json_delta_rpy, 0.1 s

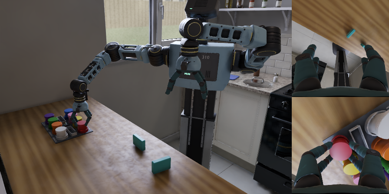R 319 -597 60, 1 -2 -100, 47 -88 2, 36, tips 19 -25 129, 19 27 131, -19 28 130, -19 -26 130. L 483 22 378, 0 0 -100, 0 -100 0, 112, tips 19 66 131, 19 -66 131, -19 -66 131, -19 66 131. Base. Camera 1255 165 648, -87 -34 -35, -36 93 0

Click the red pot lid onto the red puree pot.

{"right": {"position": {"x": 0.1, "y": 0.4, "z": -0.1}, "grip": 0.19}}
